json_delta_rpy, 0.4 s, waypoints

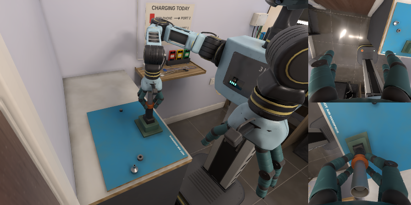R 399 -231 155, 0 0 -100, 91 -41 0, 25, tips 19 -21 131, 19 20 131, -19 21 131, -19 -20 131. L 457 176 303, 0 0 -100, 0 -100 0, 112, tips 19 66 131, 19 -66 131, -19 -66 131, -19 66 131. Base. Camera 729 237 586, -48 -64 -59, -83 55 7

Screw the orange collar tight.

{"right": {"position": {"x": 0.0, "y": -0.5, "z": 0.0}, "rotation": {"roll": 0.0, "pitch": 0.0, "yaw": 16.1}, "grip": 0.07, "thumb": {"thumb_x": 0.0, "thumb_y": 2.4, "thumb_z": 0.0}, "index": {"index_x": 0.0, "index_y": -6.6, "index_z": -1.6}, "middle": {"middle_x": 0.0, "middle_y": -5.5, "middle_z": -0.9}, "ring": {"ring_x": 0.0, "ring_y": 6.4, "ring_z": -1.8}}, "left": {"position": {"x": 0.1, "y": 0.3, "z": -0.1}, "rotation": {"roll": 0.0, "pitch": -0.1, "yaw": 0.0}}, "base": {"forward": 0.5, "left": 0.6, "turn_left": 0.0}}
